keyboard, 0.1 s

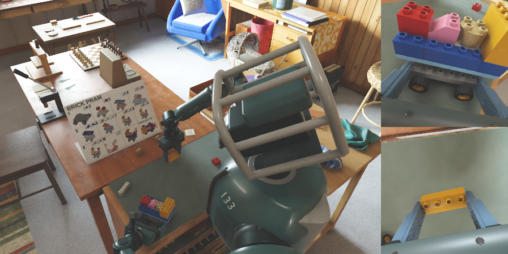R -90 953 950, -1 100 0, 73 0 68, 63. L -152 1017 656, 37 44 82, 91 -1 -41, 95. Base. Camera 1055, -1 64 77, 100 1 0

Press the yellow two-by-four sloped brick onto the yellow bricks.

R> r12 s24 q2 x9 L> x12
